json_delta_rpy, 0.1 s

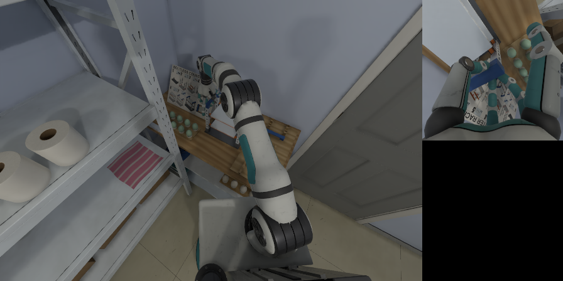R 759 157 273, 0 -3 -100, 60 80 -2, 24, tips 0 -22 146, 89 -29 145, 11 15 146, -11 15 146, -96 -32 143. Base. Camera 16 184 952, 57 -4 -82, -6 -100 0

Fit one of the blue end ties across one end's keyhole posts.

{"arm": {"position": {"x": 0.2, "y": 0.1, "z": -2.7}, "grip": 0.06}}
